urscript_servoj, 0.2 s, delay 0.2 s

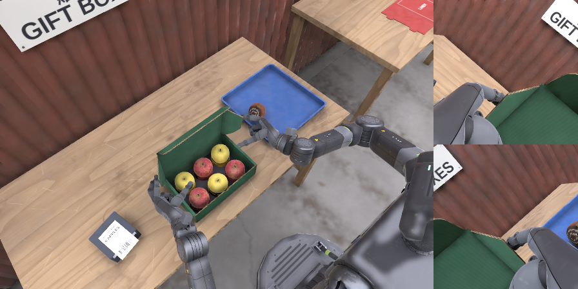R joints 61 27 -69 114 -8 -70 150, 570 13 1002, 62 74 -25, 77 -64 1, 96, tips 15 -11 123, 23 97 126, 6 104 126, -10 40 66, -21 39 60. L joints 16 52 -4 116 34 -37 103, 564 309 1003, 65 -71 -25, -74 -67 -2, 96, tips 15 10 124, 23 -101 126, 6 -105 126, -10 -40 66, -21 -39 60. Torso joints 247. Camera 177 418 1855, 41 -31 -86, -64 -77 -2
servoj([1.0718, 0.4665, -1.2034, 1.9904, -0.1317, -1.2273, 2.6129]) # right
rq_move(0) # right
set_thumb([0.015, -0.011, 0.123]) # right
set_index([0.023, 0.097, 0.126]) # right
set_middle([0.006, 0.104, 0.126]) # right
set_ring([-0.010, 0.040, 0.066]) # right
set_little([-0.021, 0.039, 0.060]) # right
servoj([0.2750, 0.9099, -0.0666, 2.0201, 0.5970, -0.6425, 1.7949]) # left
rq_move(0) # left
set_thumb([0.015, 0.010, 0.124]) # left
set_index([0.023, -0.101, 0.126]) # left
set_middle([0.006, -0.105, 0.126]) # left
set_ring([-0.010, -0.040, 0.066]) # left
set_little([-0.021, -0.039, 0.060]) # left
set_torso([0.247])

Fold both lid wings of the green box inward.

servoj([1.1692, 0.6221, -1.1900, 1.9264, 0.1244, -0.8527, 2.4996]) # right
set_index([0.023, 0.101, 0.125]) # right
servoj([0.5926, 1.2196, -0.4661, 1.7740, 1.4037, -0.3369, 1.2721]) # left
rq_move(1) # left
set_index([0.023, -0.104, 0.125]) # left
